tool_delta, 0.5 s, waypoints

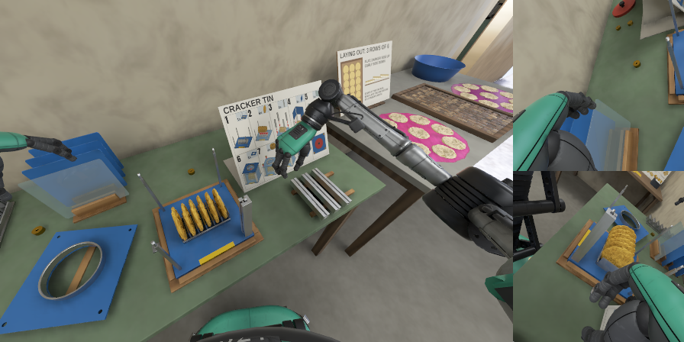R 103 395 366, 0 100 -4, -87 -2 -50, 31, tips 15 24 125, 24 70 125, 6 70 125, -10 40 66, -22 39 59. L -489 322 276, 0 100 0, -40 0 -92, 96, tips 15 18 120, 21 -111 121, 4 -112 122, -12 -113 118, -28 -110 98. Base. Head -7 42. Camera 545, 1 74 67, 100 -1 0

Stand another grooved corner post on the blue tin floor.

R479439571501496501501t500500500i500500500m500500500r500500499l500500500 L500500500t500500500r500500500l500500500 B500500500 E500499
